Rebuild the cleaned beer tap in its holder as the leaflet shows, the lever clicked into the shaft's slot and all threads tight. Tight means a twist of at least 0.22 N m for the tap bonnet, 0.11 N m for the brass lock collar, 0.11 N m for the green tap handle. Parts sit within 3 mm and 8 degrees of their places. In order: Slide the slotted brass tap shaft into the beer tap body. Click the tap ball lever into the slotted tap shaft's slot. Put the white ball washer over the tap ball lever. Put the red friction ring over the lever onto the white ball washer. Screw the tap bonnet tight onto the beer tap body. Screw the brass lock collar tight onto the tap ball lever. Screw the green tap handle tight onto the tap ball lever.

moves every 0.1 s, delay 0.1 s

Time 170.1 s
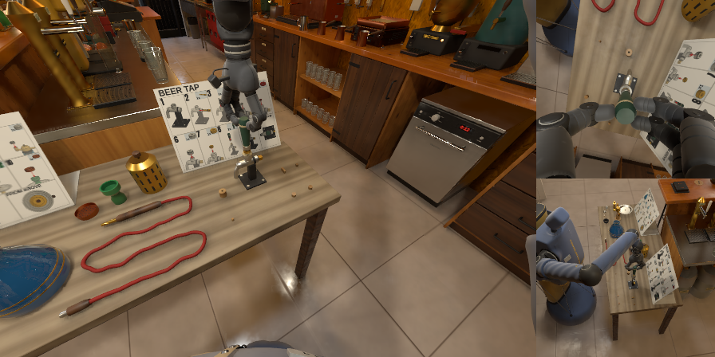C545 R482575378500600500447500585022t500475658i515520660m485519659e582473339 E502545

R498500497500520500500t500501500i500499500m500499500e493481487
R498500498500509500500t500499500i500501500m500501500
R498500498500503500500t500497500i500502500m500502500e498496498
Rt500496500i500504500m500503500
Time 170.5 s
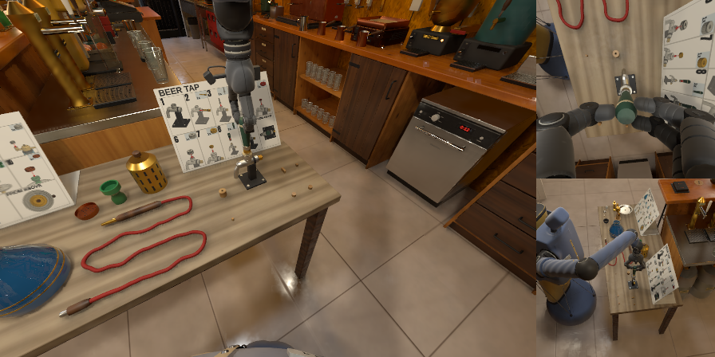C545 R482575378500600500471500596024t500474658i515521660m485520660e580467336 E502545

Rt500495500i500504500m500504500
Rt500498500
R499499499m500503500
R499499499500495500500
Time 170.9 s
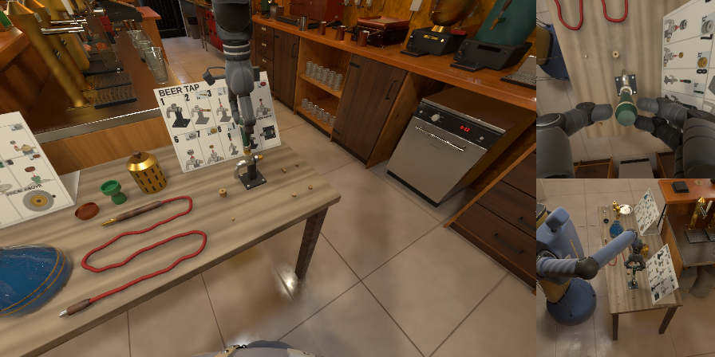C545 R482575378500600500471500596032t500470658i515525660m485524660e580467336 E502545

R499498499500483500500t500501500i500502500m500503500
R499497499500469500500t500501500e497492494
R500497499500458500500t500501500
R499498499500452500500e494487491
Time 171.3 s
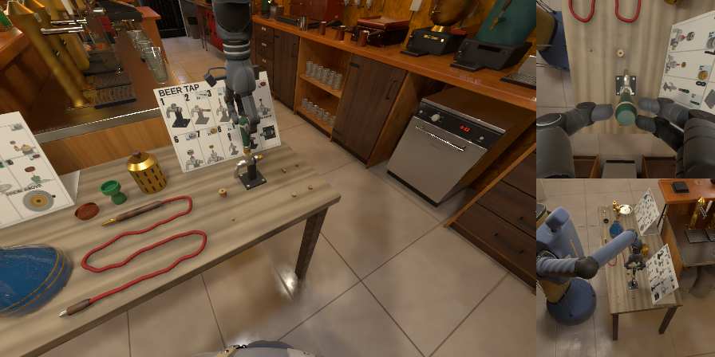C545 R482575378500600500443500582034t500471658i515527660m485526660e579464333 E502545

R499499500500450500500
R499498500500450500500e493487490
R500499499500449500500
R499498499500449500500e492487490
